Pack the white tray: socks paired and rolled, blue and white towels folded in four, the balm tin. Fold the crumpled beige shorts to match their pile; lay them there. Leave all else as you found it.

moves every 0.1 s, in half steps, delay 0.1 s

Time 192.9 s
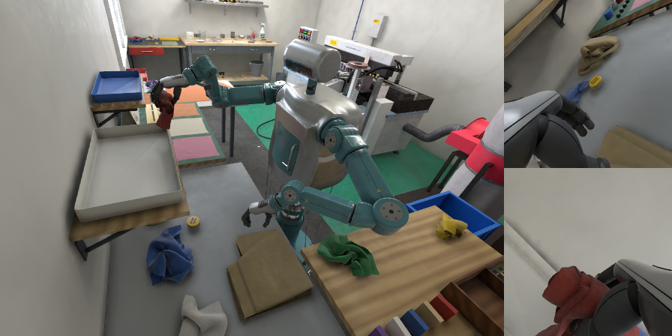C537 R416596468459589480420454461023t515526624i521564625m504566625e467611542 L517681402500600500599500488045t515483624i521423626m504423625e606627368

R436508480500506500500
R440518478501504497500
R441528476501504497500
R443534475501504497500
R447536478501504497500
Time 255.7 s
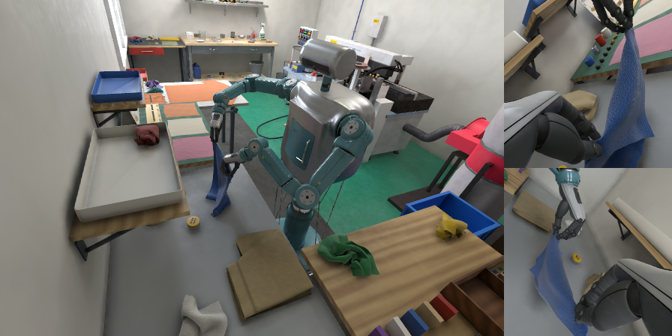C537 R463662525496599487475486404000t514540625i521546624m505553627e508613614 L486672469490600503597510477001t515462625i522448626m505445626e563657419

R496464483498504501500 L498448475501504504500
R495464482497506499500 L497446473502504503500
R494462480496506501500 L496446472502506503500
R495460477498504501500 L495446470499506503500
R493456476498504501500 L496444469499506503500
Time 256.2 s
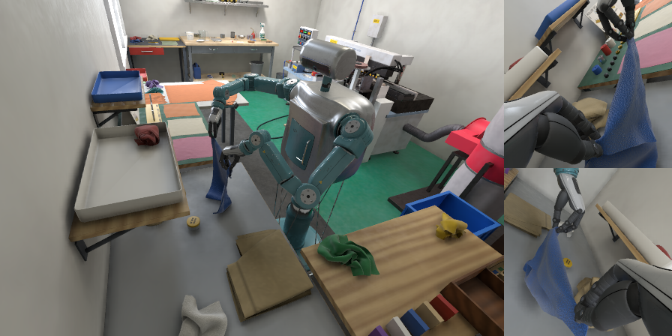C537 R461652520495599484471484406000t514541625i521546624m505553627e505611612 L485658462487599504595513472001t515462625i522448626m505445626e560651414

R492456474498506501500 L496442469502506503500
R492454474498506501500e483486482 L497442466502506503500
R492454474497506499500e483482482 L496444464501506504500
R491452472496504501500 L495444463501506504500
R490450471497504502500 L495442463502504503500
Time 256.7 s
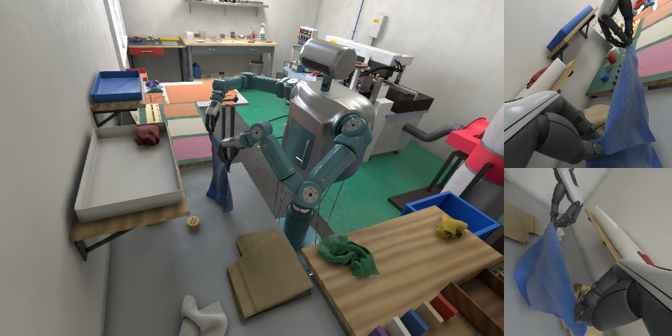C537 R459640513494598483467482408000t514541625i521546624m505554627e500608607 L484642453484599506593517467001t515462625i522447626m505445626e558644408

R492446469498506501500 L493440461501504502500
R493446468498506501500 L493440461501506502500
R491444468498506501500 L493440461501506504500
R491448468498504501500 L495444463501506504500
R494468480498502501500 L498464475
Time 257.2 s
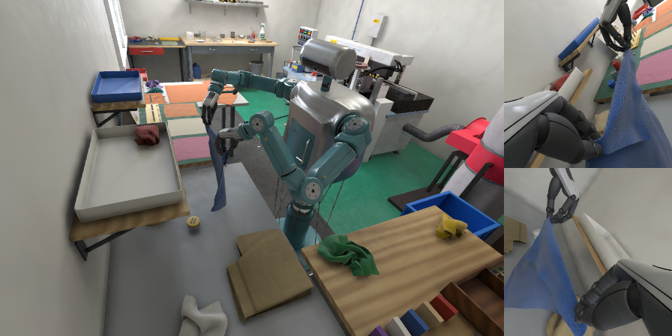C537 R457627505492598481463480409000t514541625i521546624m505554627e496604600 L482628444482598508591520463001t515462625i522447626m505445626e555636404

hold
L500498500
hold
R500500500
hold
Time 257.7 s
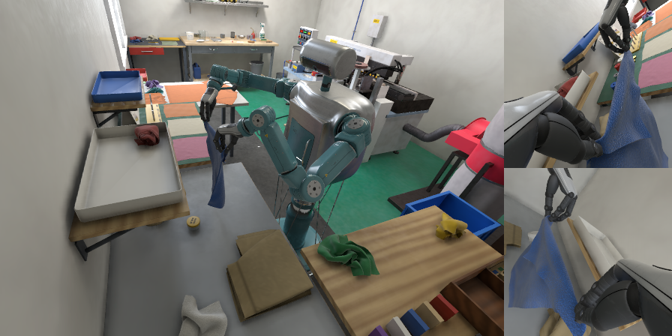C537 R456623503492598481462479410000t514541625i521546624m505554627e494603598 L482623441481598508590521462001t515462625i522447626m505445626e555633403

hold
hold
hold
hold
hold
